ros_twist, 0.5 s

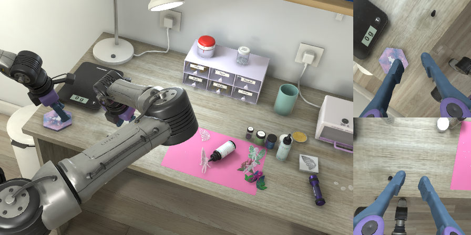R 572 -216 88, 31 -5 -95, -18 -98 -1, 28. L 527 -26 109, 26 -22 -94, -64 -77 0, 36. Camera -253 -601 1053, 68 18 -71, 33 -94 7

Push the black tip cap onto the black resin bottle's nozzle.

right_twist: {linear: {x: 0.049, y: -0.229, z: -0.001}, angular: {x: 0.03, y: 0.10, z: -0.21}}
right_gripper: {position: 0.056}
left_twist: {linear: {x: 0.025, y: -0.104, z: -0.007}, angular: {x: 0.00, y: 0.00, z: 0.00}}
left_gripper: {position: 0.036}
